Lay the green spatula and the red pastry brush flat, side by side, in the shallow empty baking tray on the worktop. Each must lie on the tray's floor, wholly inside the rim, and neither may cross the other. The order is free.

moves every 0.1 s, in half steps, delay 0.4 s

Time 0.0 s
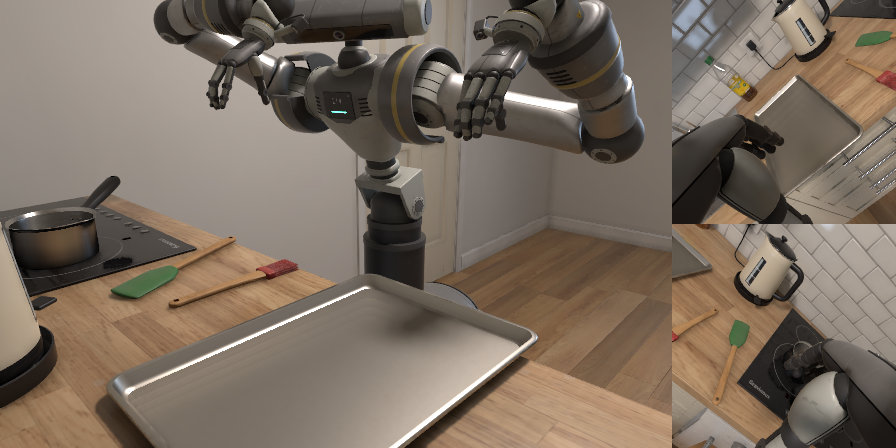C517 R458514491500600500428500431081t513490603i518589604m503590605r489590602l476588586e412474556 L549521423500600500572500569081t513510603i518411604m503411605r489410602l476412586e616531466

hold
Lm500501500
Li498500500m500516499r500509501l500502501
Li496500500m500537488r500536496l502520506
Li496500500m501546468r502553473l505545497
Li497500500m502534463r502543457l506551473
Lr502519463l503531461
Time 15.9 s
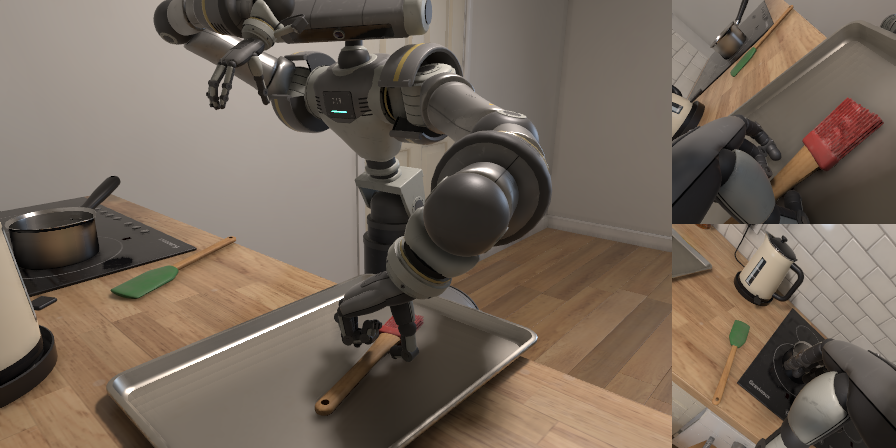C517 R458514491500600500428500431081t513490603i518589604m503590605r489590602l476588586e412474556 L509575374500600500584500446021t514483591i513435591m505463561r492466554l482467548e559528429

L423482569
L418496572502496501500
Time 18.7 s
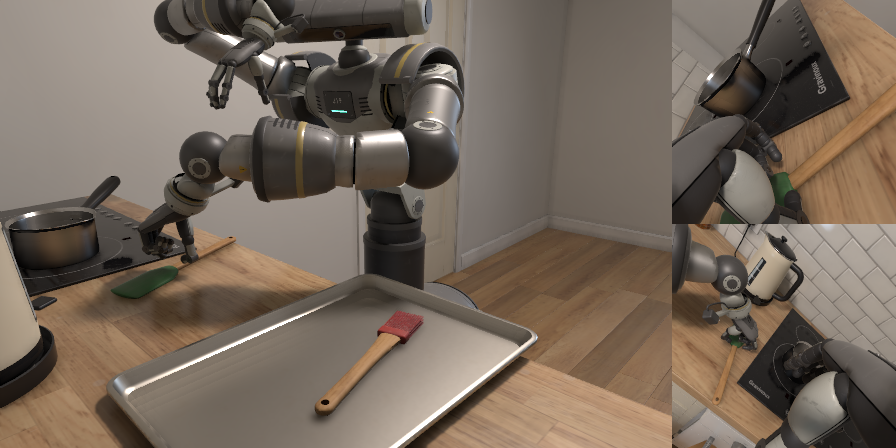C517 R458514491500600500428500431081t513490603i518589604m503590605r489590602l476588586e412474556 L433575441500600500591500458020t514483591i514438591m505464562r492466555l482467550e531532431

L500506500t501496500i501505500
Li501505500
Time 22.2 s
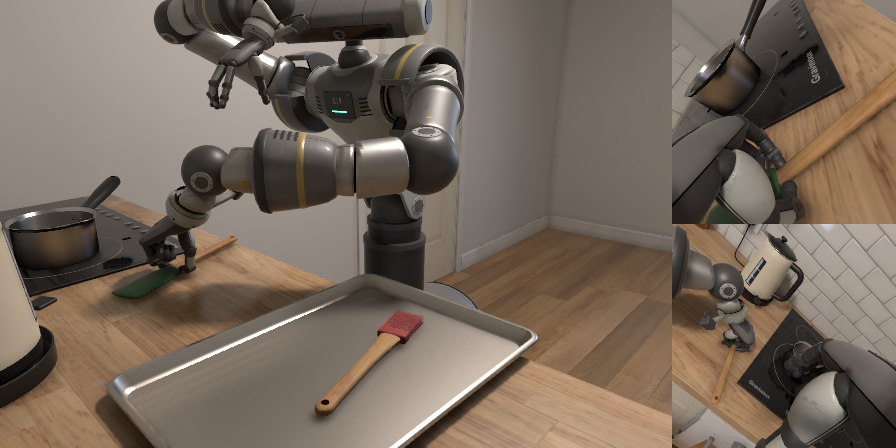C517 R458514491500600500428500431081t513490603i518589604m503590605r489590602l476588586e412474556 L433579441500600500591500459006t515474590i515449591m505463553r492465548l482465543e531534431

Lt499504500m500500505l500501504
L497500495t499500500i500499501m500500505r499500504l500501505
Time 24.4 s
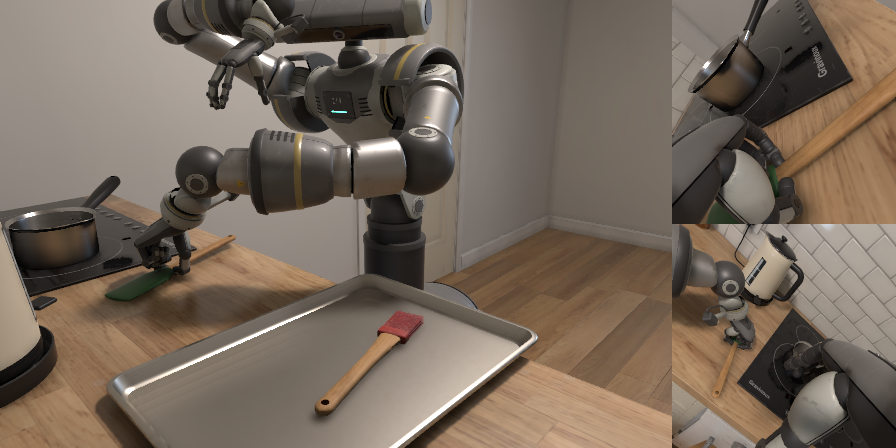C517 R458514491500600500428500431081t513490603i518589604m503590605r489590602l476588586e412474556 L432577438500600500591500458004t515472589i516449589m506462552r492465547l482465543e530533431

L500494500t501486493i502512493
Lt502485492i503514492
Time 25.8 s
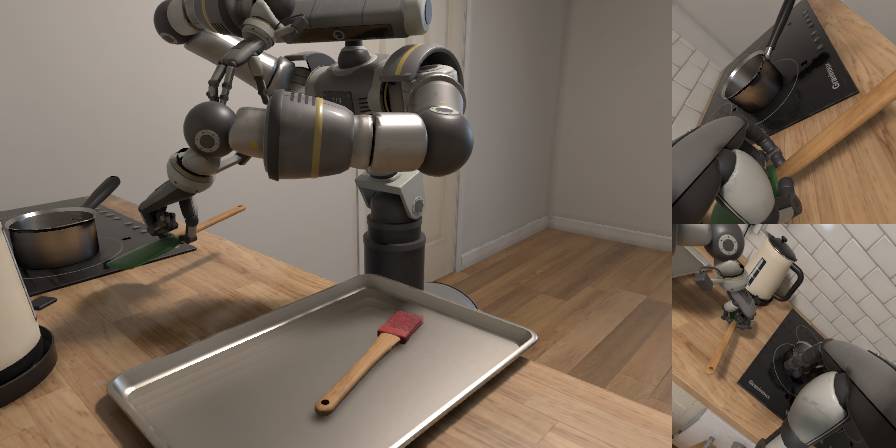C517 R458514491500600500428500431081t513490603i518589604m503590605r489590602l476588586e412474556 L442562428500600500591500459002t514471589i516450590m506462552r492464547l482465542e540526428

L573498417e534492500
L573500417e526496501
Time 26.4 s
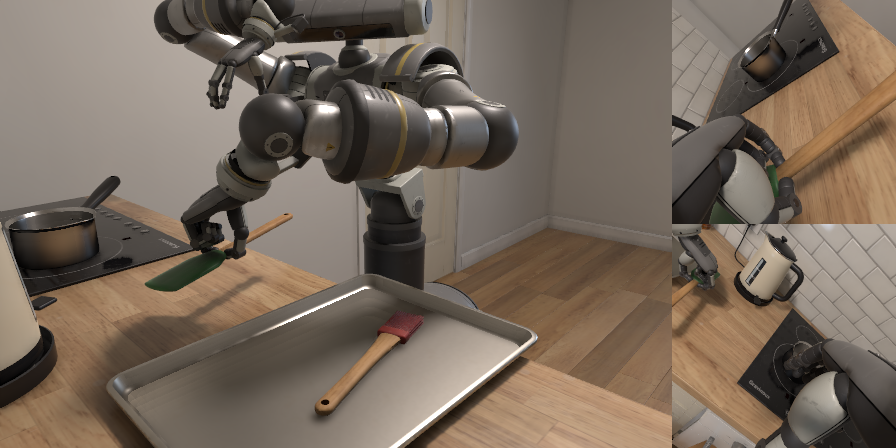C517 R458514491500600500428500431081t513490603i518589604m503590605r489590602l476588586e412474556 L465560402500600500591500459002t514471589i516450590m506462552r492464547l482465542e553525428

L554542436t503484491i503516490
L540558453t502488494i503512493m500499500
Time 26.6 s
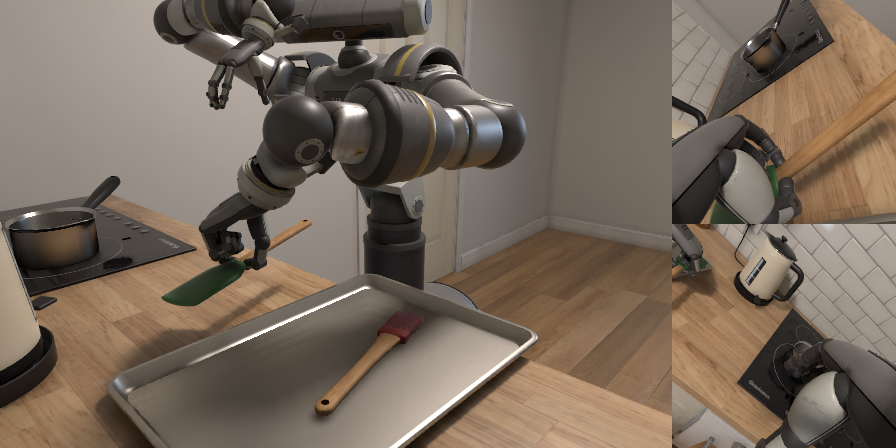C517 R458514491500600500428500431081t513490603i518589604m503590605r489590602l476588586e412474556 L473561393500600500591500458002t514471589i516450590m506462552r492464547l482465542e554524428

L525562474t501491496i502509495
L510556488
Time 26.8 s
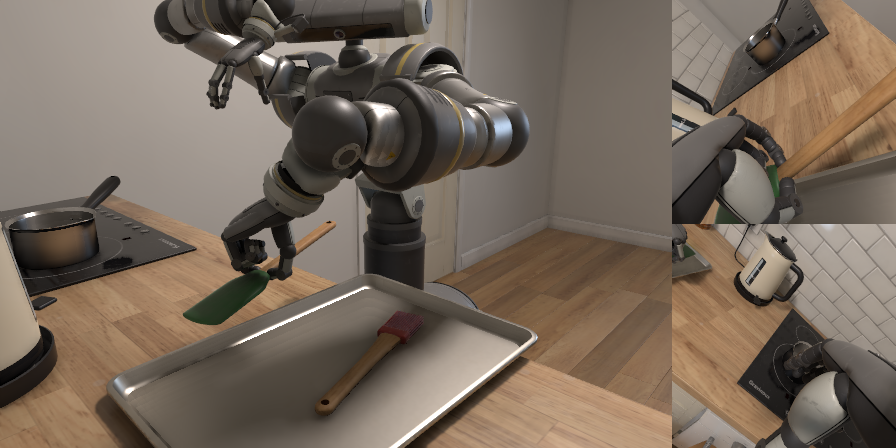C517 R458514491500600500428500431081t513490603i518589604m503590605r489590602l476588586e412474556 L482561384500600500591500459003t515471590i515450590m506462552r491463546l482465542e553524428

L503542497
L500524500
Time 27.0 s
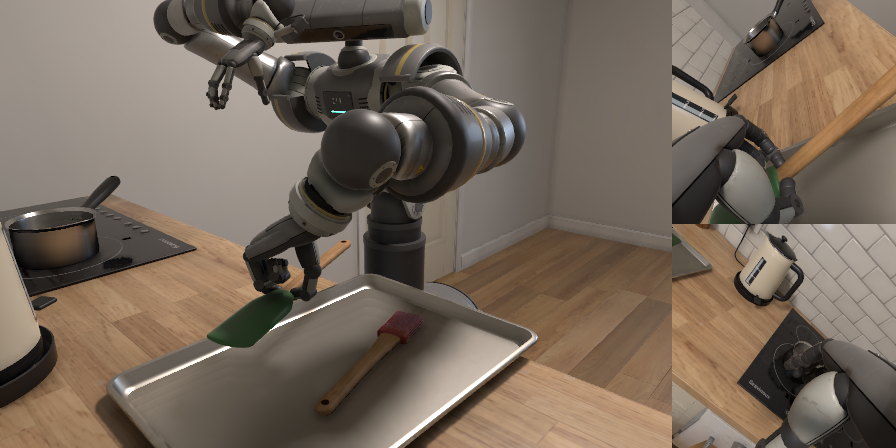C517 R458515491500600500428500431081t513490603i518589604m503590605r489590602l476588586e412474556 L487566378500600500591500458003t515472590i515450590m506462552r491463546l482465542e551526428

L500510500
hold
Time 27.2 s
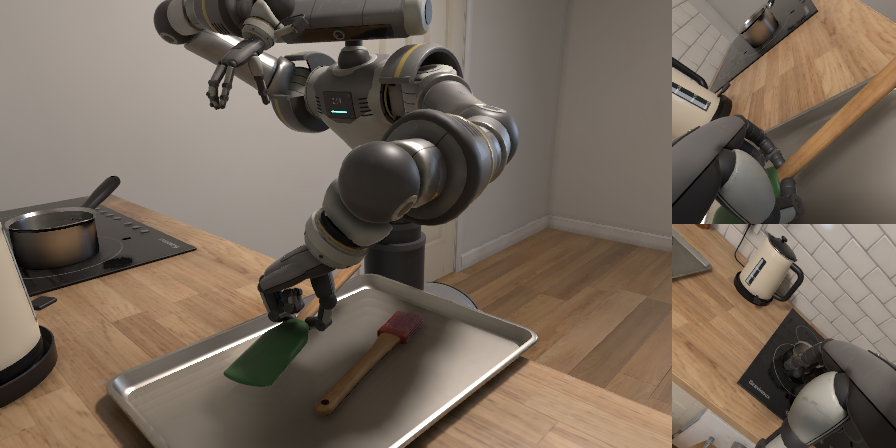C517 R458514491500600500428500431081t513490603i518589604m503590605r489590602l476588586e412474556 L489573375500600500591500458004t515472590i515450590m506462552r491463546l482465542e550528428

hold
hold
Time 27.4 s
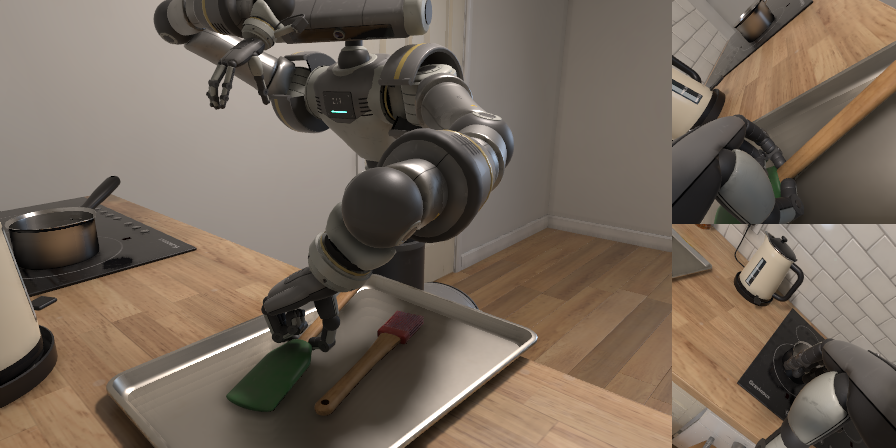C517 R458514491500600500428500431081t513490603i518589604m503590605r489590602l476588586e412474556 L489577375500600500591500458004t515472590i516450590m506461552r491463546l482465542e549529428

L500488500
L500476500
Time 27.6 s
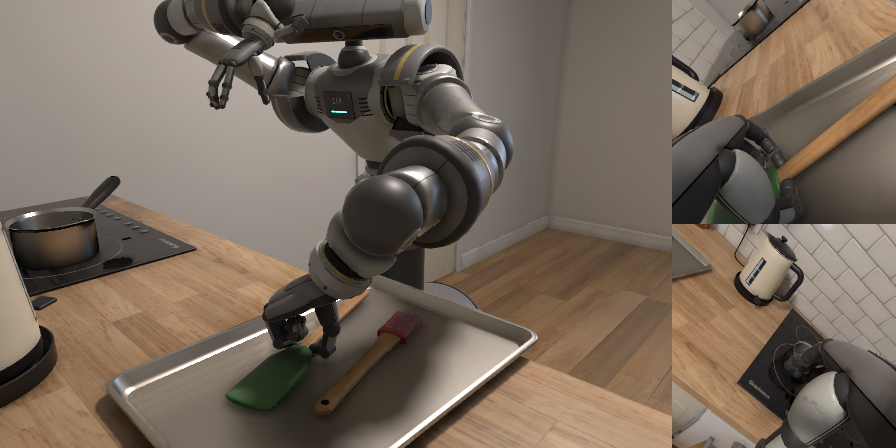C517 R458514491500600500428500431081t513490603i518589604m503590605r489590602l476588586e412474556 L489578375500600500591500458004t515472590i516450590m506461552r491463546l482465542e549530428

L500460500500502500500
L500454503500504500500
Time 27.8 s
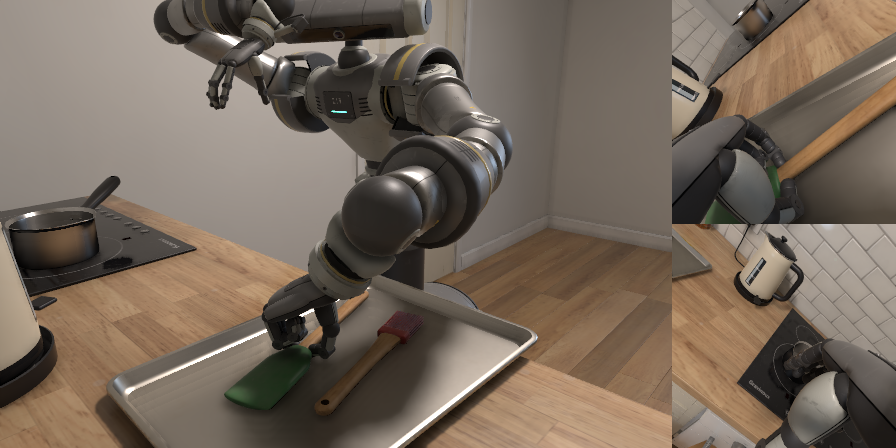C517 R458514491500600500428500431081t513490603i518589604m503590605r489590602l476588586e412474556 L489578375500600500591500458004t515472590i516450590m506461552r491463546l482465542e549530428

L499476502500512500500
L500508500500516500500t502489494i502510494m500501501r500500501
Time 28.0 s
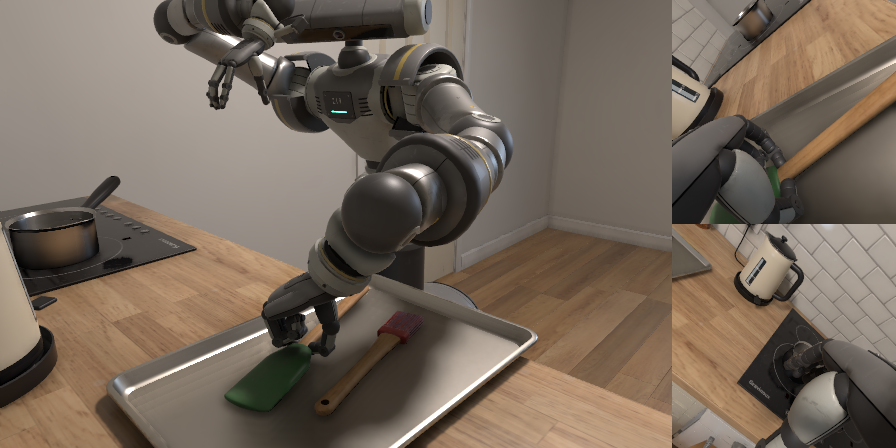C517 R458514491500600500428500431081t513490603i518589604m503590605r489590602l476588586e412474556 L489575375500600500591500459004t515472590i516450590m506461552r491463546l482465542e550529428

L498532499501512498500t502486493i502512493
L500540500t502484492i501514491
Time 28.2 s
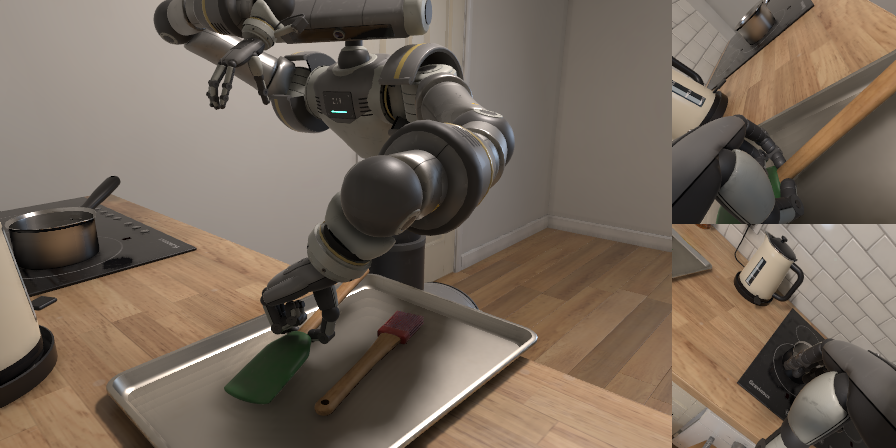C517 R458514491500600500428500431081t513490603i518589604m503590605r489590602l476588586e412474556 L489570375500600500590500457004t515472590i516450590m506461552r491463546l482465542e550527428

L500532500t503482490i502516489
L500520500t503480488i503518488
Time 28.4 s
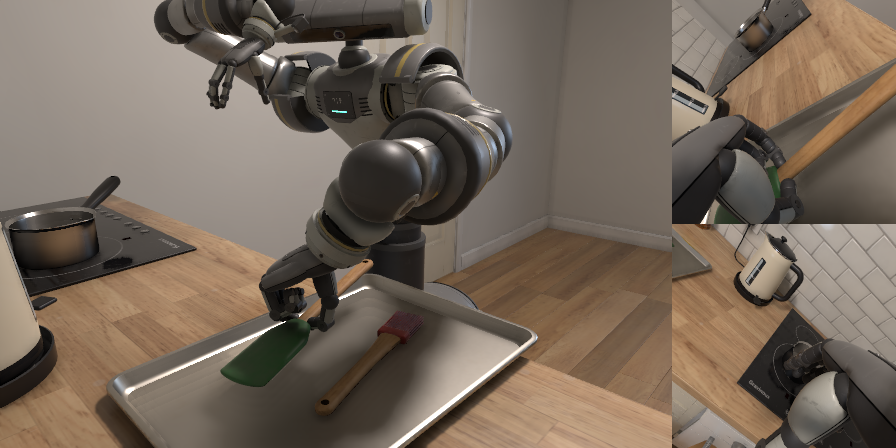C517 R458514491500600500428500431081t513490603i518589604m503590605r489590602l476588586e412474556 L489571375500600500588500452004t515472590i517450590m506462552r491463546l482465542e547527428

Lt504478486i504519486
Lt503482490i503516490m500500499r500500499
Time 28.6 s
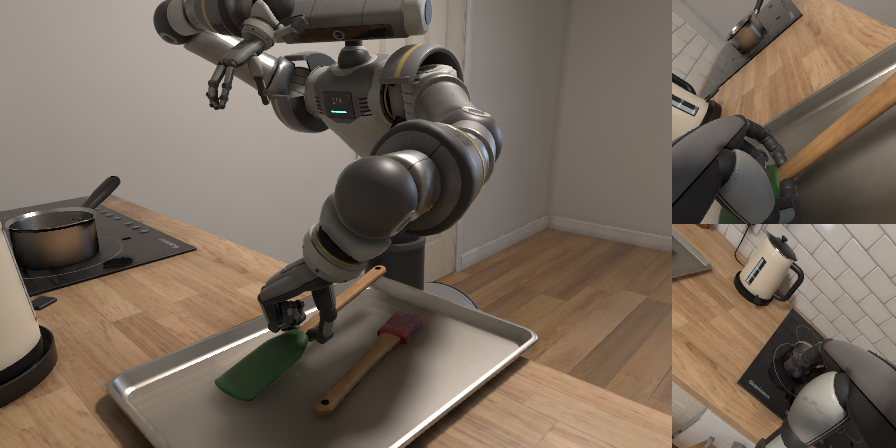C517 R458515491500600500428500431081t513490603i518589604m503590605r489590602l476588586e412474556 L489575375501600500587500450003t514472590i516450590m506462553r491463547l482465542e545528428

Lt502487494i502512494m500499498
Lt502491496i502509496m500499499
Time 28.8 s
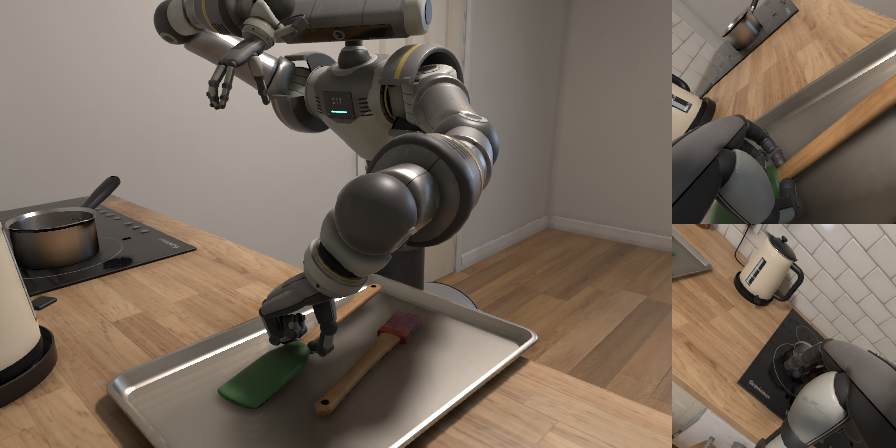C517 R458514491500600500428500431081t513490603i518589604m503590605r489590602l476588586e412474556 L489577375500600500587500450003t514472590i515450590m506462553r491463547l482465542e544529428

Lt501493497i500507496
Lt500497499i498503498m500501501
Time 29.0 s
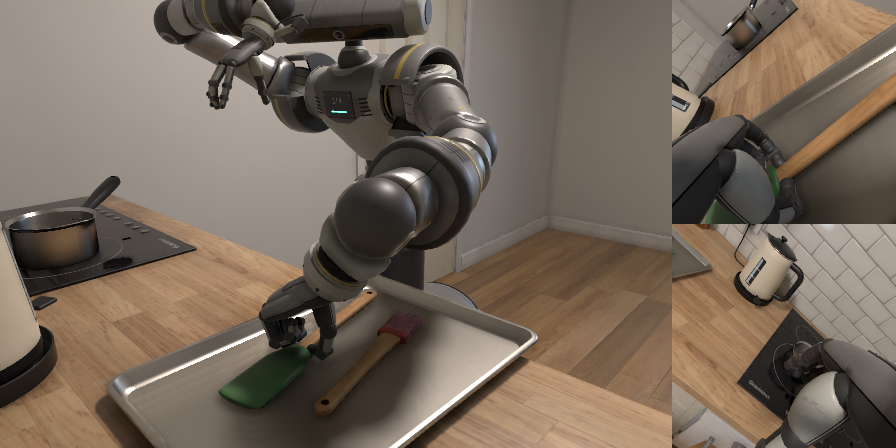C517 R458514491500600500428500431081t513490603i518589604m503590605r489590602l476588586e412474556 L489578375501600500587500450003t515472590i516450590m506462553r491463547l482465542e544529428

Lt500500499i499500500
hold
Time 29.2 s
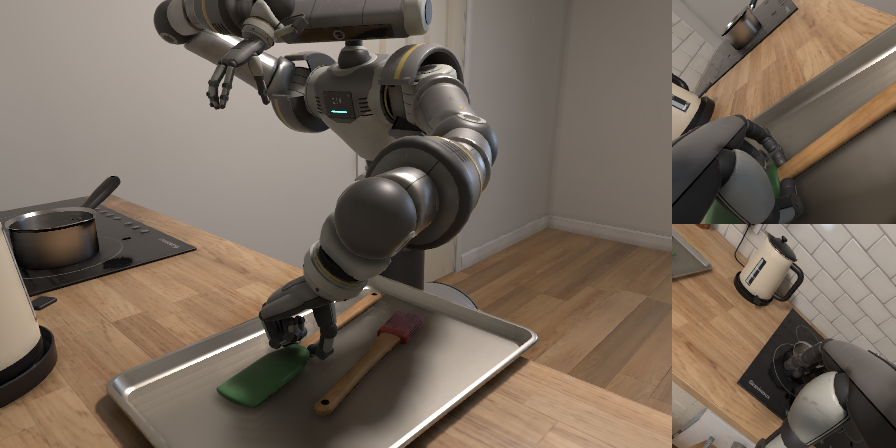C517 R458514491500600500428500431081t513490603i518589604m503590605r489590602l476588586e412474556 L489578375501600500587500450003t514472590i518450591m506462552r491464547l482465542e544529428

Lt500500499i500500499
Lt501500500i500500499
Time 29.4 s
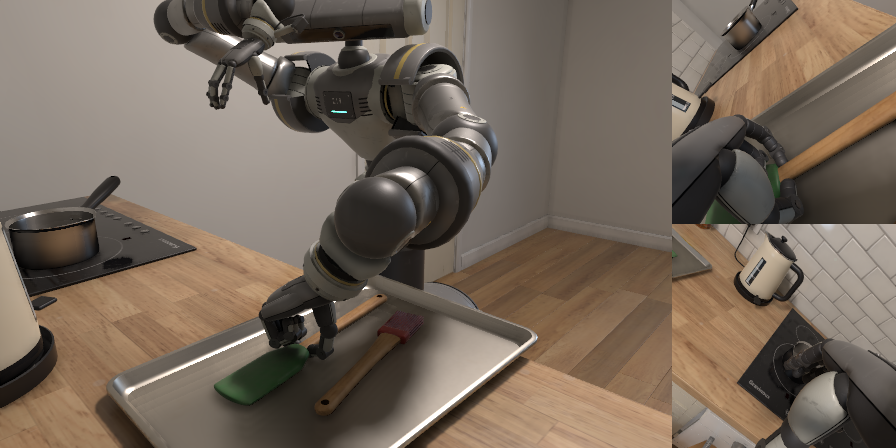C517 R458514491500600500428500431081t513490603i518589604m503590605r489590602l476588586e412474556 L489578375501600500587500450004t514473590i516449590m506462552r491464547l482465542e544529428

Lt501503500i500497499
Lt500507501i499493500m500500503r500501502l500501502
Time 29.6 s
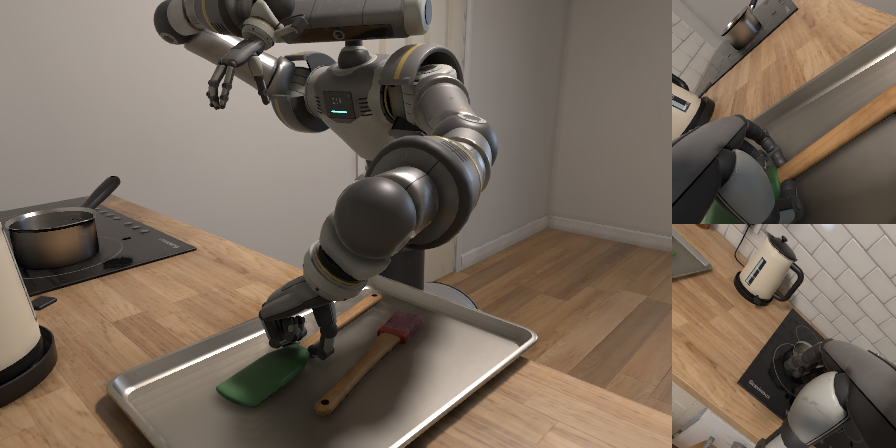C517 R458514491500600500428500431081t513490603i518589604m503590605r489590602l476588586e412474556 L489578375501600500587500450005t514474590i516449591m506463552r491464547l482465542e544529428

Li498493501m500501506r500503503l500502504
Lt499503500i498496501m500501506r500501504l500501503
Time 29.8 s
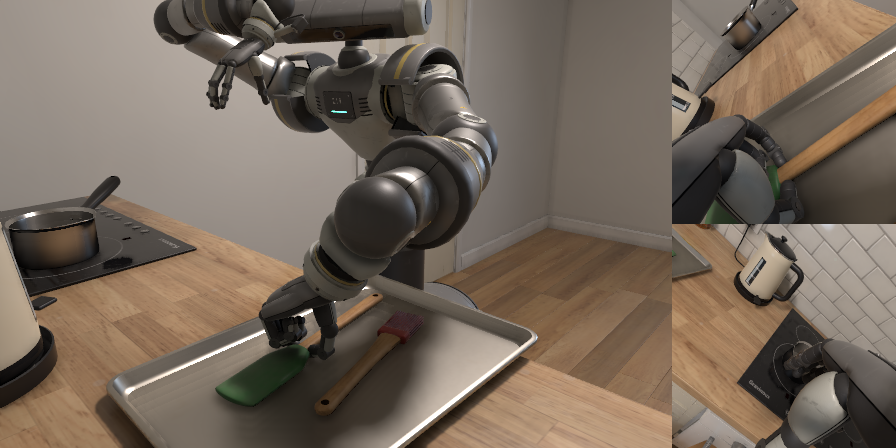C517 R458514491500600500428500431081t513490603i518589604m503590605r489590602l476588586e412474556 L489578375501600500587500450006t514474590i516448590m506463552r491464547l482465542e544529428

Lt500501500i499498501m500500505r500502504l501501505
L500490500499500502500t499504500i499496501m500500504r500500505
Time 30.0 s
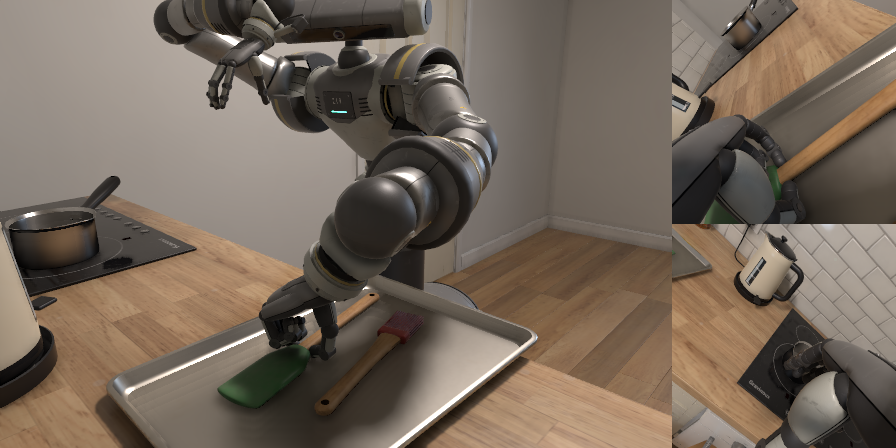C517 R458514491500600500428500431081t513490603i518589604m503590605r489590602l476588586e412474556 L489578375501600500587500450011t515477590i516445590m506463553r491464547l482465543e544529428

L502476501t499506500i499494500l501500503
L507456501r500500502e518476497
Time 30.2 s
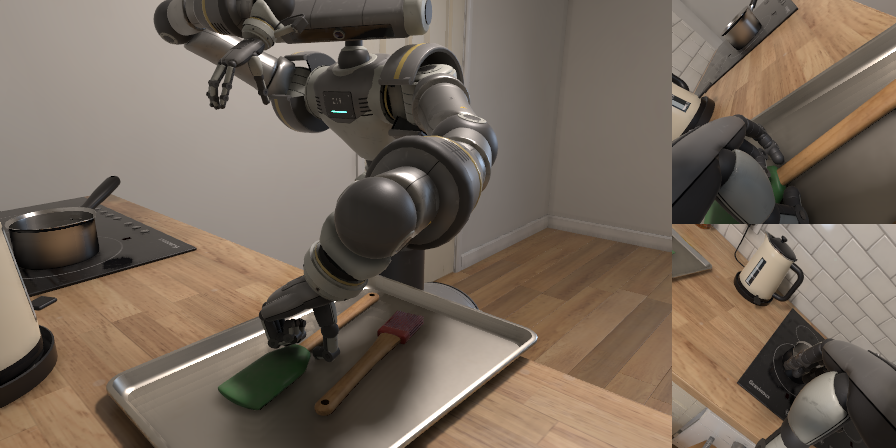C517 R458514491500600500428500431081t513490603i518589604m503590605r489590602l476588586e412474556 L489578375501600500587500450015t514480591i514441591m506464558r491466550l481467545e544529428

L516440503t500501500i500499500m500500501r500500502l500500501
L532426506t500502500i500498500r500500501
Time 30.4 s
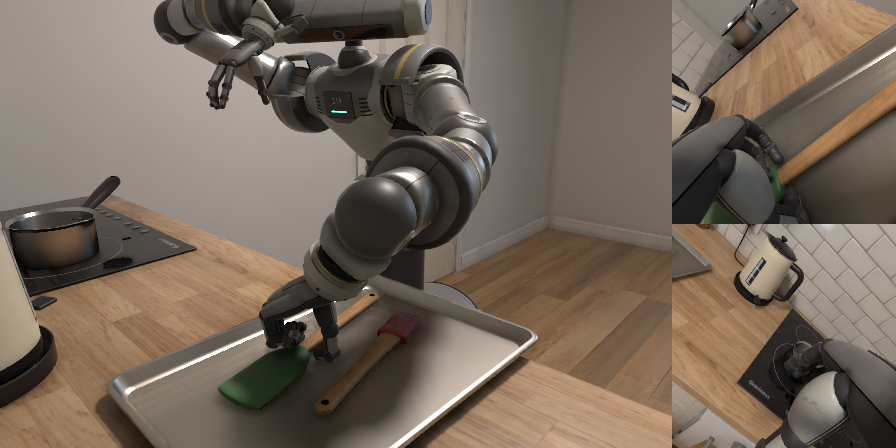C517 R458514491500600500428500431081t513490603i518589604m503590605r489590602l476588586e412474556 L489577375500600500587500450017t514481591i514440592m506463560r491466553l482467548e545529428

L548424509t499505500i500495500
L563430512t499509504i499491504
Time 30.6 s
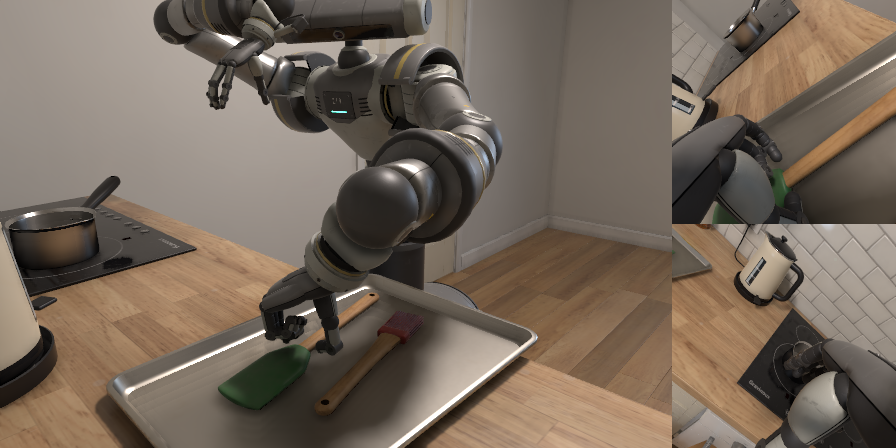C517 R458514491500600500428500431081t513490603i518589604m503590605r489590602l476588586e412474556 L490573375500600500587500450023t513485591i513436591m506464562r491466554l482467549e547527428

L574440515t499511508i499489508
L569452514t500511511i499489511
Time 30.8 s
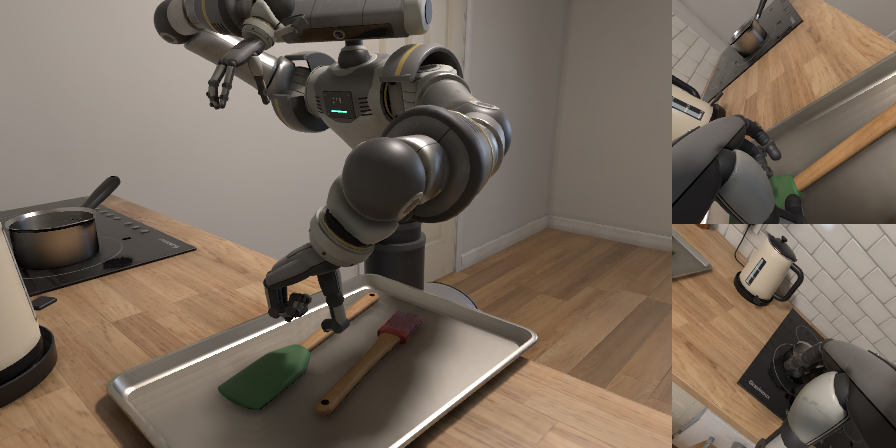C517 R458514491500600500428500431081t513490603i518589604m503590605r489590602l476588586e412474556 L493565376500600500587500450023t513486591i513436591m506464562r491466555l482467550e551524428

L559462511t501511509i500490509
L543474508t503510505i501493505
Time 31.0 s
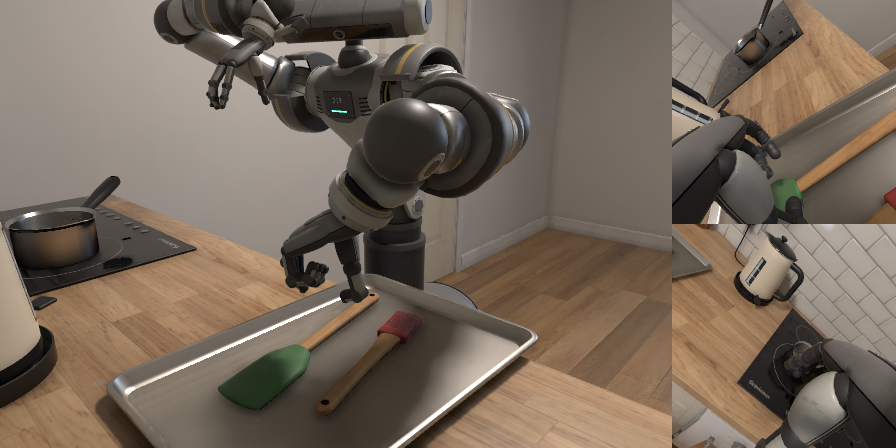C517 R458514491500600500428500431081t513490603i518589604m503590605r489590602l476588586e412474556 L499557377500600499587500450031t513490592i513431593m506464562r491466555l482467550e558521428

L529484506t501508501i501493500
L513492503t499504500
